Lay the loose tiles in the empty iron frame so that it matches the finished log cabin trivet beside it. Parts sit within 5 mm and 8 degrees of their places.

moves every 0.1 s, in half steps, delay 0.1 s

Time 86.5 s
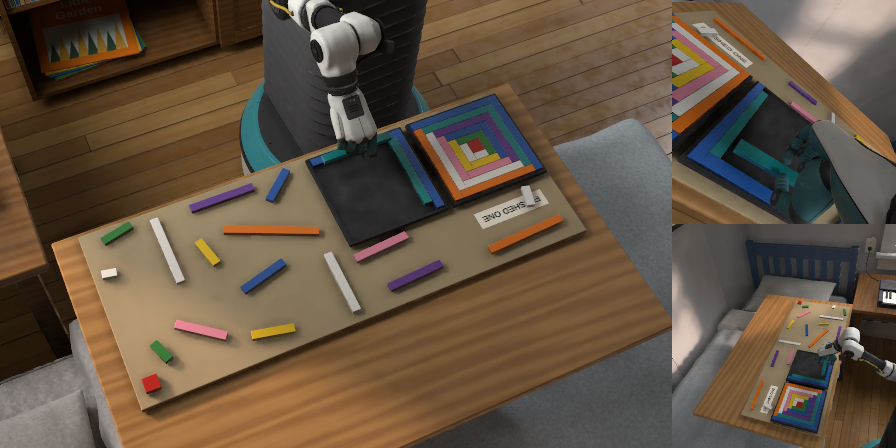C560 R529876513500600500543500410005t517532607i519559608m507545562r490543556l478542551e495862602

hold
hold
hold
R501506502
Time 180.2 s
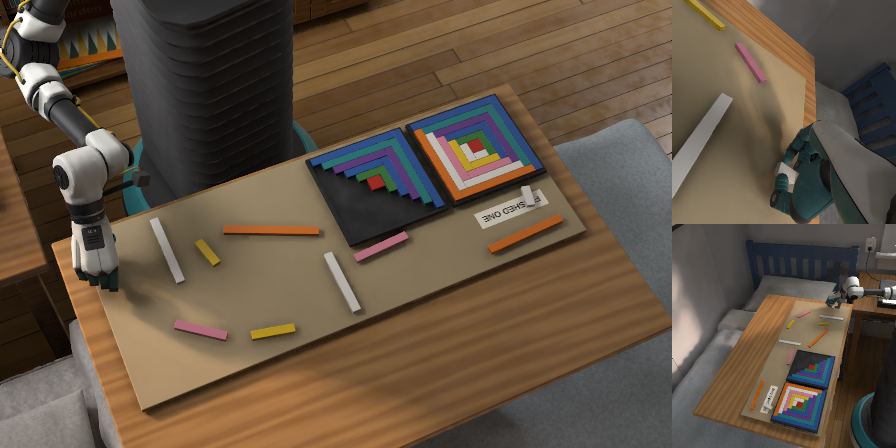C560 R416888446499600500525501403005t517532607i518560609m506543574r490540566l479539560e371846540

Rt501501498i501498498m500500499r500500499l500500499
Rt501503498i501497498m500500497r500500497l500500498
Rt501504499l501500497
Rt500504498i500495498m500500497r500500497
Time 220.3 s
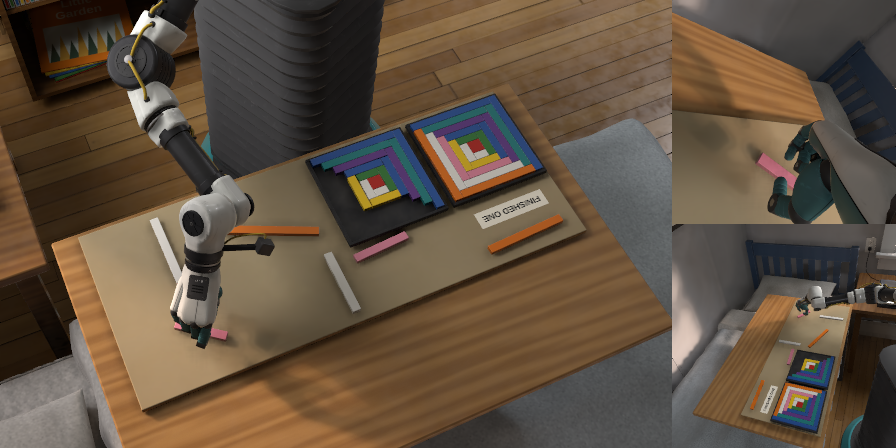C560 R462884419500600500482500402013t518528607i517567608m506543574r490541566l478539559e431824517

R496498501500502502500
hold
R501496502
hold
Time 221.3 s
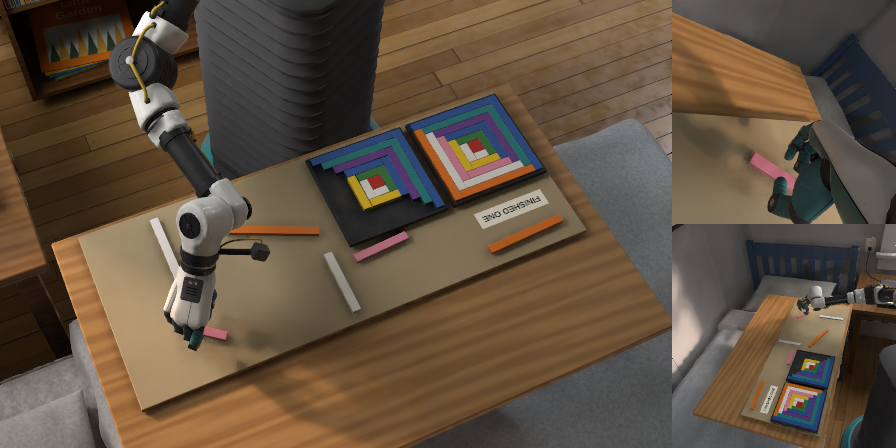C560 R460884419500600500478500402013t518528607i517567608m506543574r490541566l478539559e432824517

R500506502
R500514502
R501520502
R501514502
hold
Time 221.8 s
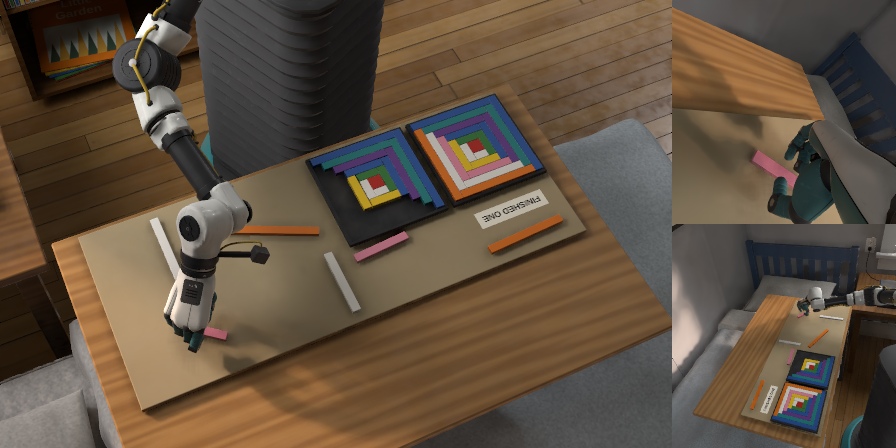C560 R460887419500600500478500402013t518528607i517567608m506543574r490541566l478539559e433827517

R501500504
hold
Rt500504500i501495500
R500496502
Rt500504500i501495500
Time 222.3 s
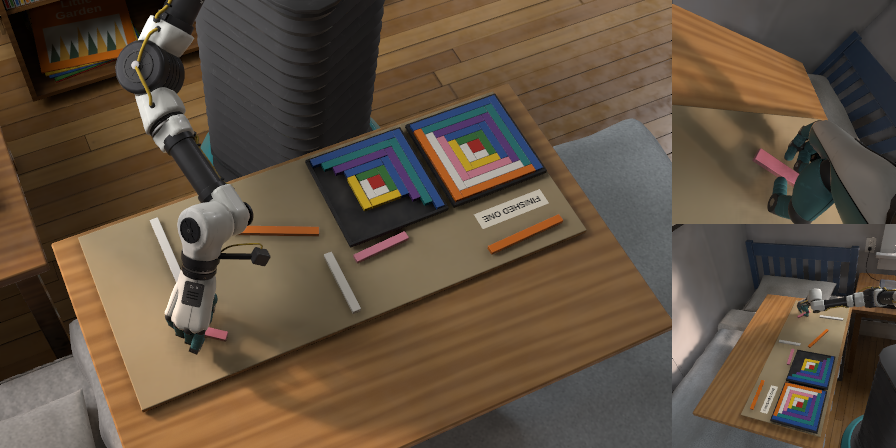C560 R460888419500600500478500402011t518528607i517566608m506543574r490541566l478539559e434828518

Ri500495500
Rt500502500i500495500
Rt500502500i500495500
Rt500499499i500499499
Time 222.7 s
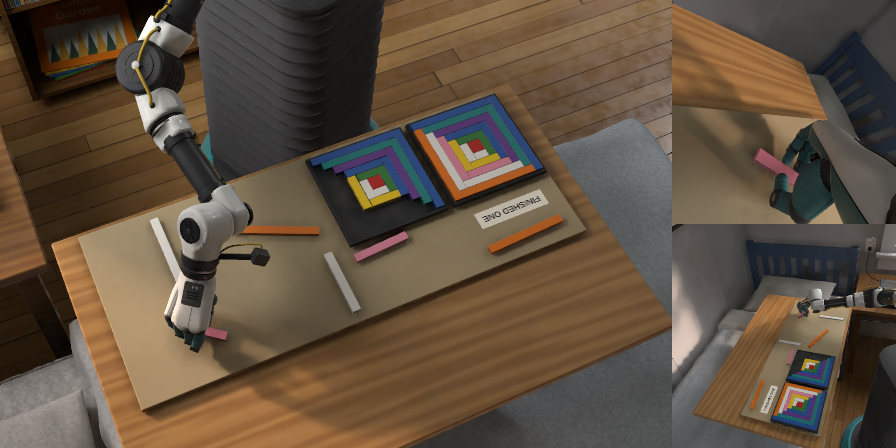C560 R460888419500600500478500402004t518532607i518560608m506543574r490541566l478539559e434828518

Rt500502498i501497498m500500499r500500499
Rt500505497i501495497m500500497r500500497l501500497
Ri501495497
Rt500506497i501493497m500500497r500500497
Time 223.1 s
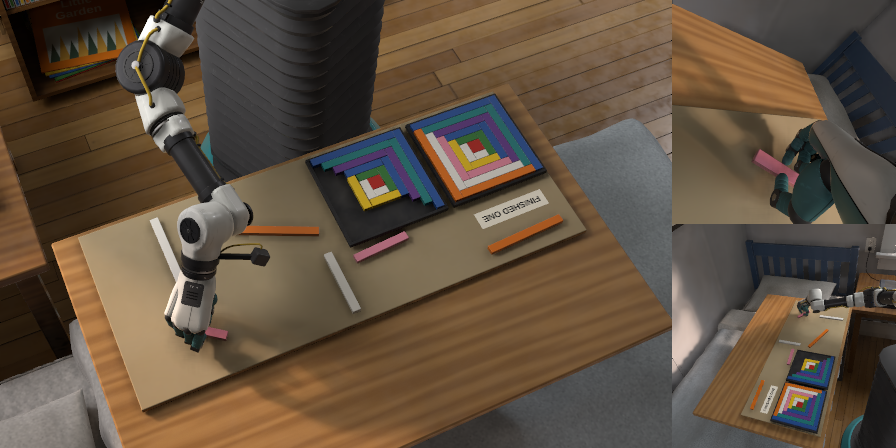C560 R460888419500600500478500402004t518532607i518559608m506544572r490541564l479539557e434828518

Rm500500497r500500497l501500498
Rm500500497l501501498
Rm500500497r500500497l500500498
Rt501506497m500500497l500500498
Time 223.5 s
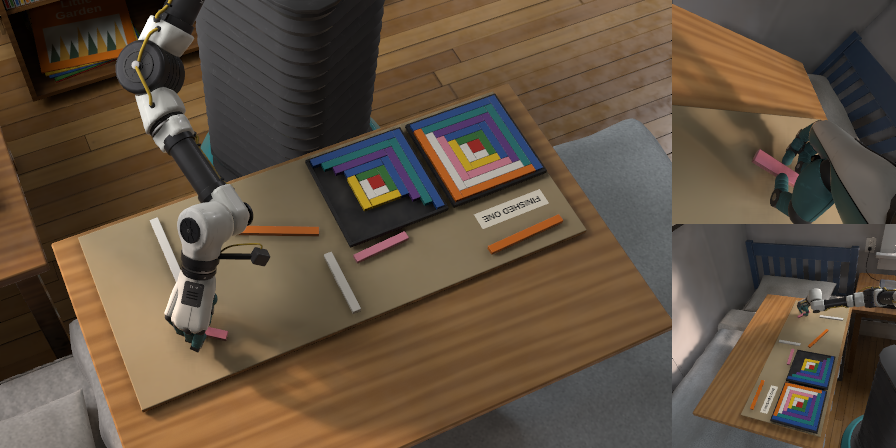C560 R460888419500600500478500402004t518532607i518559608m506544568r490540561l479540555e434828518

Rm500500497r500501497l500500498
hold
R500498502m500501497r500501498l500501499
hold
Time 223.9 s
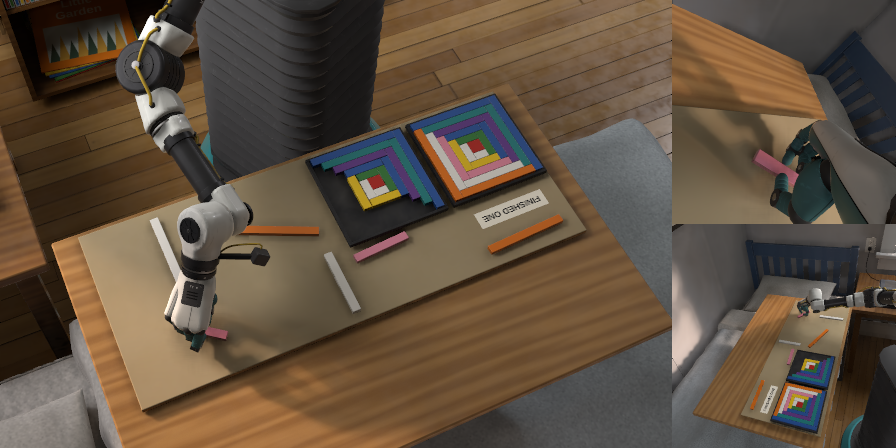C560 R460888419500600500478500402004t518532607i518559608m506544565r490541558l479540552e434828518

hold
R501488504r499501499l500501499
R503478505
R512462511498498500500
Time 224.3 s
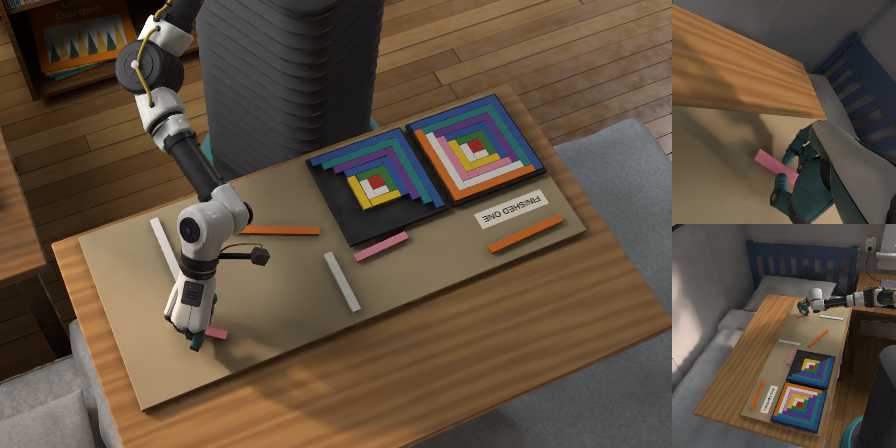C560 R460887419500600500478500402005t518532607i518559608m506545563r490542557l478541551e434828518

R526454521498494500500
R546456538500490500500
R566464556502484500500
R589478574502480500500
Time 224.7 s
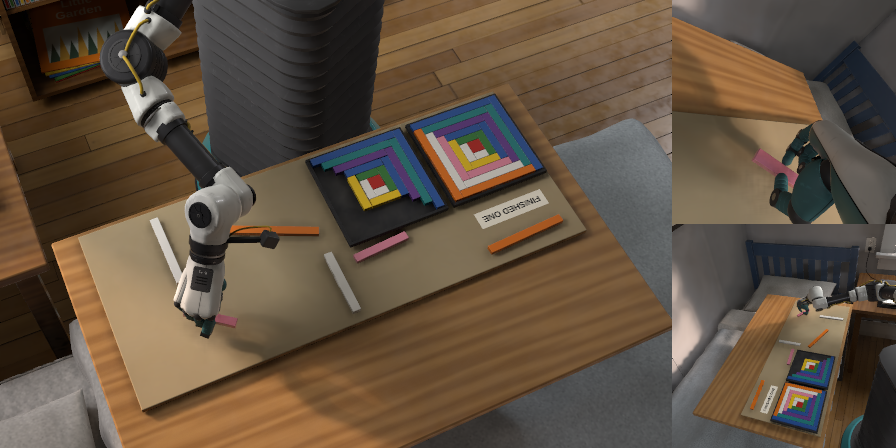C560 R466880423500600500482500402005t518532607i518559608m506545563r490542556l478542551e428821517

R603488584500476500500
R611496590500476498500
R611498592500474498500
R613498591502474500500
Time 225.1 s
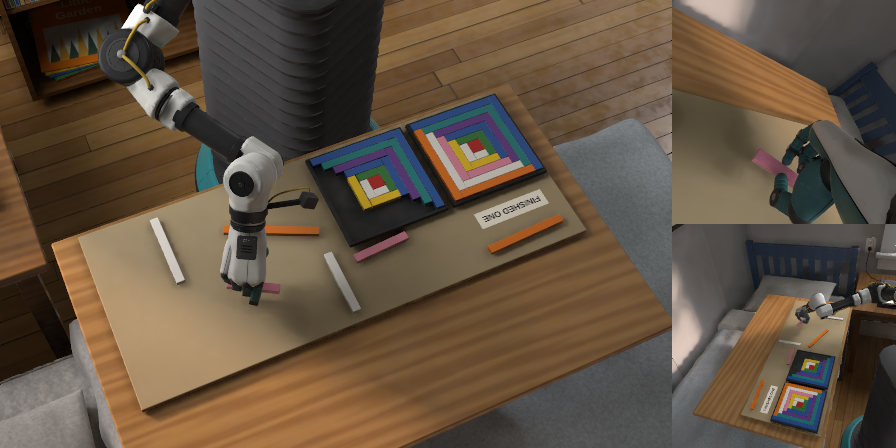C560 R485878439500600499498499400005t518532607i518559608m506545563r490542556l478542551e426823520

R611496590502474500500
R615496591500476500500
R611496590500476500500
R613498591500474500500
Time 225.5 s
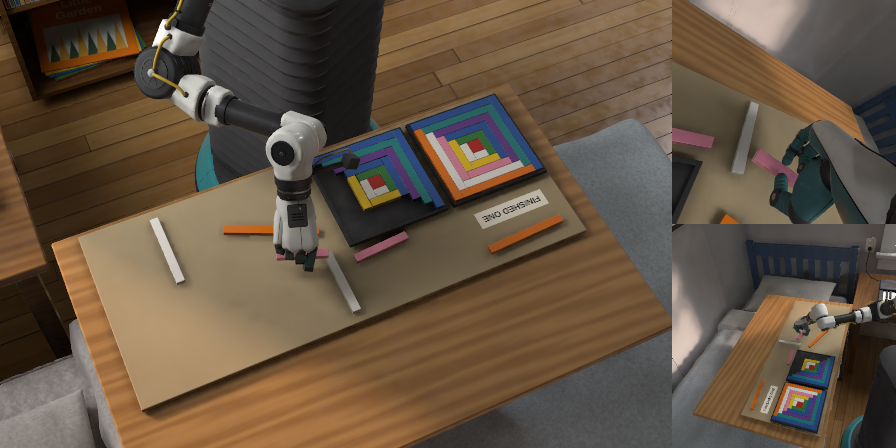C560 R507878456500600500514500401005t518532607i518559608m506545563r490542556l478542551e439842529

R613498591500474500500
R611498590500474500500
R609500590502476500500
R599502581500478500500
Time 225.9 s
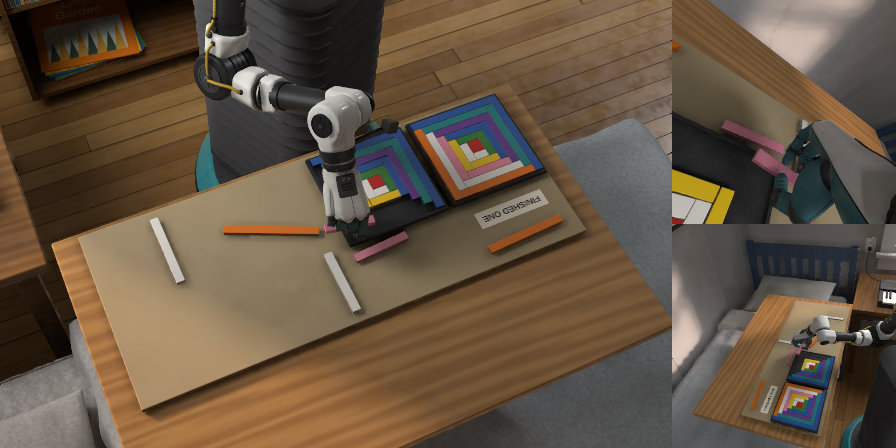C560 R528878473500600499531500405005t518532607i518559608m506545563r490542556l478542551e463859545

R584504569500482500500
R560506550500486500500
R539506533502490499500
R518504517
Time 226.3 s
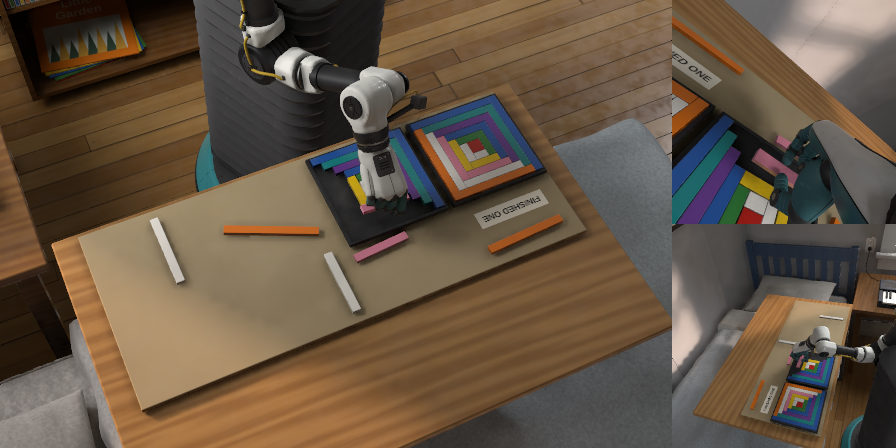C560 R543880485499600500542500409005t518532607i518559608m506545563r490542556l478542551e483863560

hold
hold
hold
R501504502500496498500
R501514502500494498500
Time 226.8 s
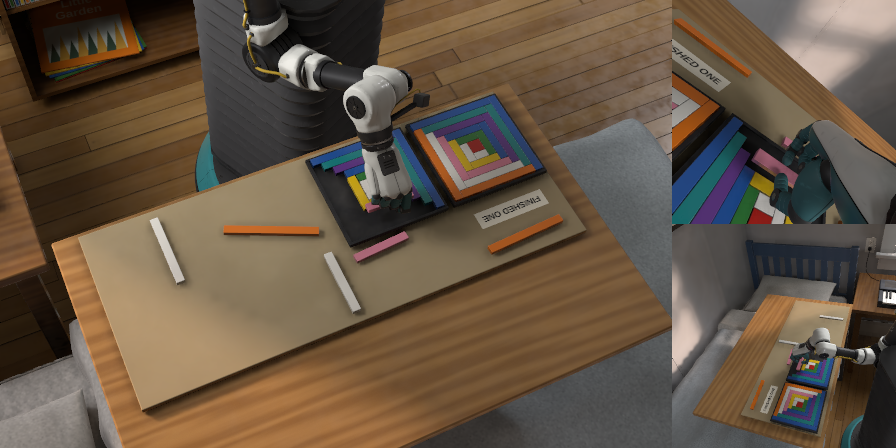C560 R545880486500600501543500410005t518532607i518559608m506545563r490542556l478542551e485863562

R501520502
R500518502
R500512502
R501506504
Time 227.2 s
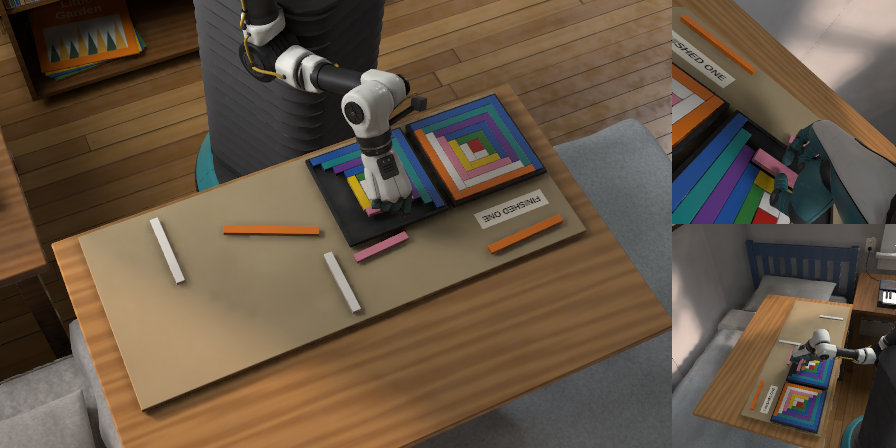C560 R545884486501600501545501411005t518532607i518559608m506545563r490542556l478542551e483864562

R502500507
R502498509t500505497i501495497
R500498506t500502499i500498499
Rt500499500i500501500
